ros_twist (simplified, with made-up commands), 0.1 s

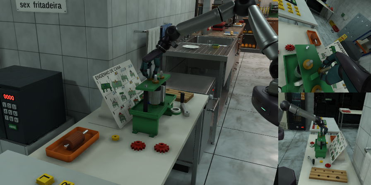R 611 -219 1002, 1 0 -100, 95 32 0, 17, tips 15 30 125, 23 63 126, 6 62 124, -10 40 66, -21 40 59. Base. Camera 612 1075 1380, 4 -94 -34, -100 -5 1

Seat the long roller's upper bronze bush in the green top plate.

twist: {linear: {x: 0.000, y: -0.001, z: -0.023}, angular: {x: 0.00, y: 0.00, z: 0.00}}
gripper: {position: 0.018}
thumb: {thumb_x: 0.000, thumb_y: 0.000, thumb_z: 0.000}
index: {index_x: 0.000, index_y: 0.000, index_z: 0.000}
middle: {middle_x: 0.000, middle_y: 0.000, middle_z: 0.000}
ring: {ring_x: 0.000, ring_y: 0.000, ring_z: 0.000}
little: {little_x: 0.000, little_y: 0.000, little_z: 0.000}
cmd_vel: {linear: {x: 0.000, y: 0.000}, angular: {z: 0.00}}
